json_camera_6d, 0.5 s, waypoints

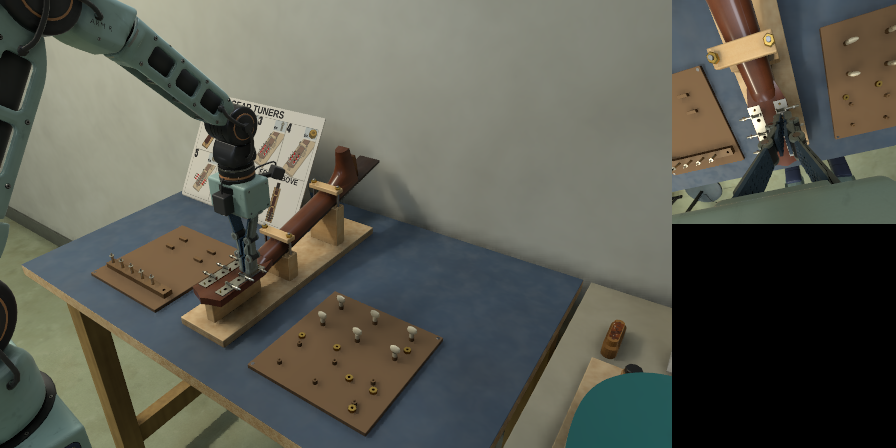R -170 74 1023, 2 87 50, 81 28 -52, 2. Base. Camera 672, -2 -87 -50
{"arm": {"position": [-0.170, 0.074, 1.023], "rotation": [0.592, -0.413, 0.692, 0.806, 0.281, -0.522], "gripper": 0.002}, "base": [0.000, 0.000, 0.000]}

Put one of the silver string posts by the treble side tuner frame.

{"arm": {"position": [-0.170, 0.077, 1.025], "rotation": [0.589, -0.416, 0.693, 0.808, 0.285, -0.516], "gripper": 0.016}, "base": [0.000, 0.000, 0.000]}
